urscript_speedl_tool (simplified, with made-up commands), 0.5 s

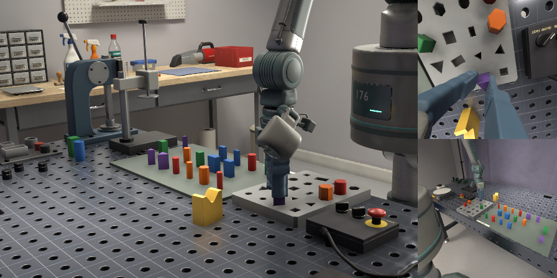R 131 369 1047, 0 100 -2, 14 -2 -99, 20. Base. Camera 425, -1 24 97, 100 4 0

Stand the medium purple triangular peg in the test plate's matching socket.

speedl(in_tool([0.000, -0.001, 0.025, 0.00, 0.00, 0.00]), a=5)
rq_move(254)
set_base([0.000, 0.000, 0.000])
